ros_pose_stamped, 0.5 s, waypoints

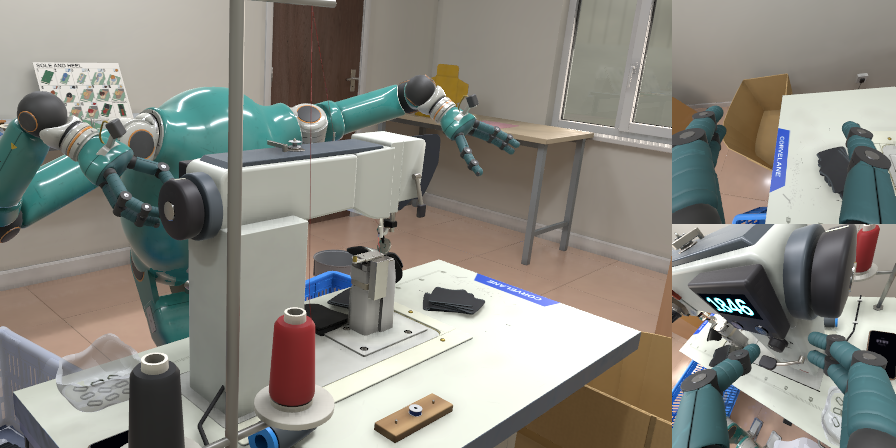R 498 -374 307, 65 55 -53, 47 -83 -29, 53, tips 0 -35 146, 12 34 147, -12 34 146. L 564 393 330, 80 25 -55, 11 -96 -27, 126, tips 0 75 145, 12 -74 147, -12 -74 147. Base. Camera 1416 -832 586, -71 64 -29, 65 76 6
right_pose: {position: {x: 0.4985, y: -0.3745, z: 0.3074}, orientation: {x: -0.861, y: -0.157, z: -0.419, w: 0.242}}
right_gripper: {position: 0.0526}
right_thumb: {thumb_x: 0.0000, thumb_y: -0.0354, thumb_z: 0.1455}
right_index: {index_x: 0.0115, index_y: 0.0343, index_z: 0.1466}
right_middle: {middle_x: -0.0115, middle_y: 0.0344, middle_z: 0.1465}
left_pose: {position: {x: 0.5636, y: 0.3930, z: 0.3303}, orientation: {x: -0.880, y: 0.012, z: -0.451, w: 0.147}}
left_gripper: {position: 0.1261}
left_thumb: {thumb_x: 0.0000, thumb_y: 0.0751, thumb_z: 0.1454}
left_index: {index_x: 0.0115, index_y: -0.0740, index_z: 0.1466}
left_middle: {middle_x: -0.0115, middle_y: -0.0740, middle_z: 0.1466}
base: {forward: 0.0000, left: 0.0000, turn_left: 0.000}

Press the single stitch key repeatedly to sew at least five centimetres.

right_pose: {position: {x: 0.5216, y: -0.3744, z: 0.3072}, orientation: {x: -0.860, y: -0.160, z: -0.420, w: 0.240}}
right_gripper: {position: 0.0533}
right_thumb: {thumb_x: 0.0000, thumb_y: -0.0359, thumb_z: 0.1455}
right_index: {index_x: 0.0115, index_y: 0.0348, index_z: 0.1467}
right_middle: {middle_x: -0.0115, middle_y: 0.0347, middle_z: 0.1465}
left_pose: {position: {x: 0.5640, y: 0.3932, z: 0.3303}, orientation: {x: -0.881, y: 0.012, z: -0.450, w: 0.147}}
base: {forward: 0.0007, left: 0.0000, turn_left: 0.000}
